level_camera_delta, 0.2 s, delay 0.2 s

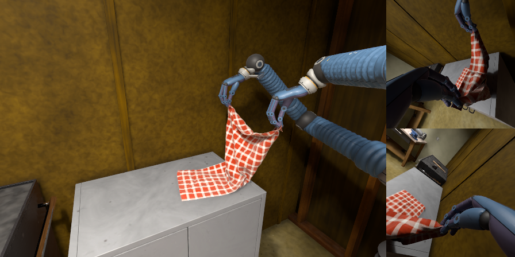R 172 224 1000, -17 99 -3, -97 -17 -15, 0, tips 14 32 144, 23 44 143, 6 46 142, -10 41 138. L 320 242 735, -14 99 3, 96 14 -23, 1, tips 14 -29 144, 24 -45 143, 5 -45 143, -10 -42 138. Camera 1455, 0 33 94, 100 1 0

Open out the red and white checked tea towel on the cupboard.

R483499472500494500500t502515499i497491496m500496498r500500499 L500500500500500500499t501484499i498507497m500506497r500500500
